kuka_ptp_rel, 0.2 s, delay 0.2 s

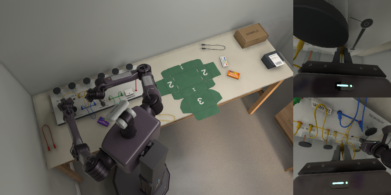R joints 63 43 -75 107 -63 -53 134, 565 -130 1021, 64 0 -77, 0 100 0, 11. L joints 40 -1 -36 49 -9 -44 31, 724 3 909, 65 -17 -74, 25 97 0, 11. Torso joints 837. Base. Camera -280 270 2612, 28 -36 -89, -79 -62 0

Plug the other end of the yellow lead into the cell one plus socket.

R: PTP_REL {A1 -0.03, A2 0.11, A3 0.07, A4 0.43, A5 -0.31, A6 -0.19, A7 0.39}
R: GRIP(0.0)
L: PTP_REL {A1 -0.63, A2 0.65, A3 0.36, A4 2.84, A5 -0.49, A6 -1.87, A7 0.19}
L: GRIP(0.0)
